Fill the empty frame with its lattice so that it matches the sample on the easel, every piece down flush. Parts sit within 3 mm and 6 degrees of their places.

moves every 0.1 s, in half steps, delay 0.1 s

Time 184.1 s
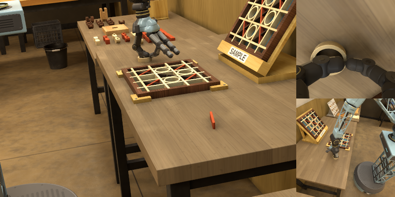C520 R492622727508600496585491447000t500486658i530622660m500510661r470624657e444450702

Rt500501498i500499501m500495496r500496503
Ri500497503r500494505
R500496500i500496503m500496497r500494505
R500468500i500496503r500498502
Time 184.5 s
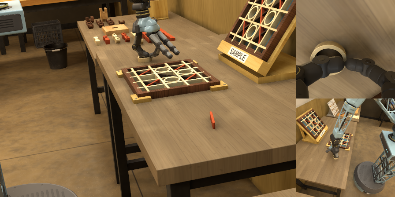C520 R492622727508600496585491447000t500486658i530620661m500509661r470619662e444450702

R499438494
R502428460i500495503r500501499
R505440422
R508462392500500500500i500495504r500499500
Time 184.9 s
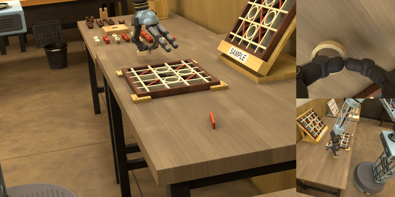C520 R492612724509600496585490447000t500485658i530616665m500509660r470616665e439442697

R510480382i500495503r500497502e504472423
R509492378498500500500r500496503e510482425
R509498378i500498501r500494504e510488427
R507500375498500500500i500499500r500496502e508490426
